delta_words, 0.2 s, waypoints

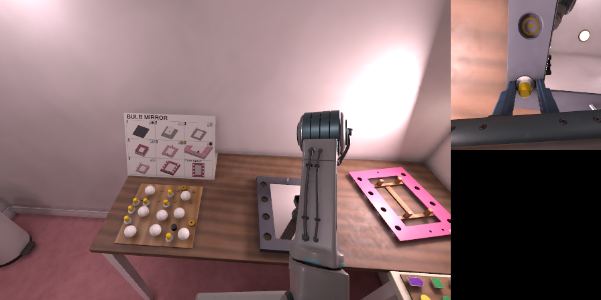R 394 743 598, 1 100 0, -99 1 -10, 31. Base. Camera 782, 0 67 75, 100 0 0

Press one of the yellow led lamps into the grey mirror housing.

R up 2 tipaway 0 B500500500
